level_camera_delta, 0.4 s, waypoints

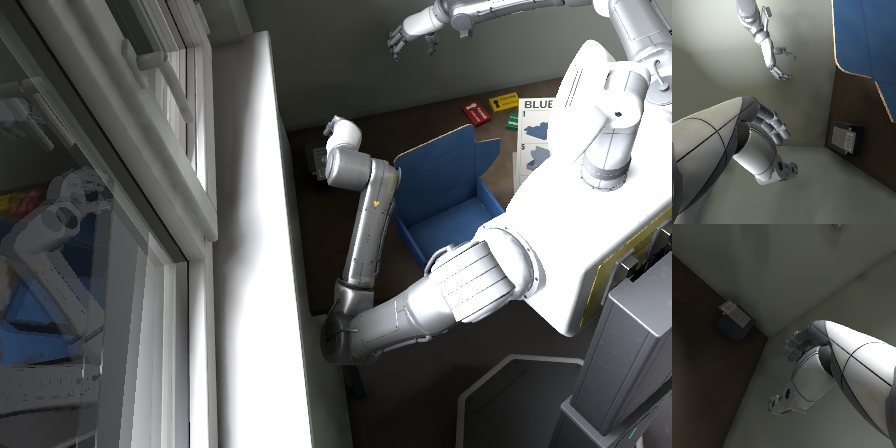R 11 1281 1376, -12 97 21, -99 -11 -6, 69, tips 12 8 134, 25 94 135, 7 93 135, -12 94 131. L -195 1203 1015, -55 73 41, -43 17 -89, 40, tips 14 -23 134, 25 -79 135, 6 -79 136, -11 -79 131. Base. Camera 2373, -13 82 55, 99 15 0

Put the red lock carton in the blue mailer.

R613596523503477494500t500499500i500500500m500500500r500500500 L500500500500500500501t500500500i500500500m500501500r500500500 B500500500
